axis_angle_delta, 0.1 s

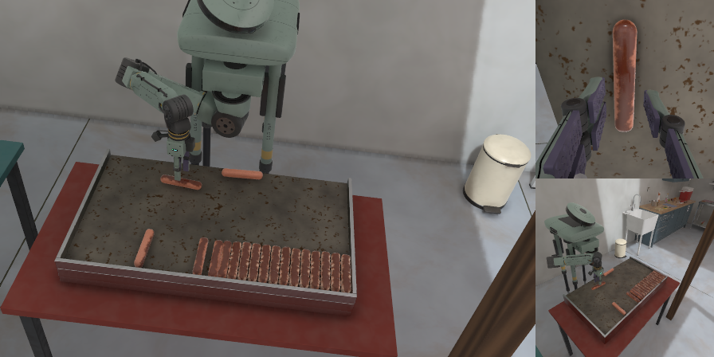R 473 -130 65, 0 0 -100, 99 -11 0, 38. Base. Camera 1789 153 1284, -74 0 -68, -8 99 9

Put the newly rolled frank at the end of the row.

position: 0.0 0.2 -2.1
base: 0.0 0.0 0.0
